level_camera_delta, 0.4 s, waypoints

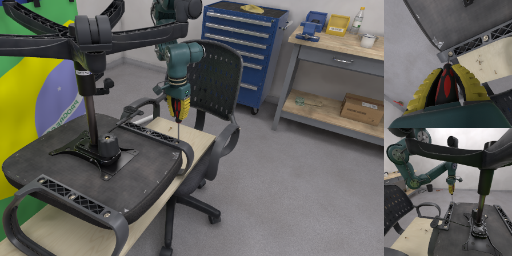R -11 539 896, 8 100 0, -80 6 60, 16. Base. Camera 1425, 4 55 84, 100 -7 0

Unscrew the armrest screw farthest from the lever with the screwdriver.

R500499499500608500487 B500500500
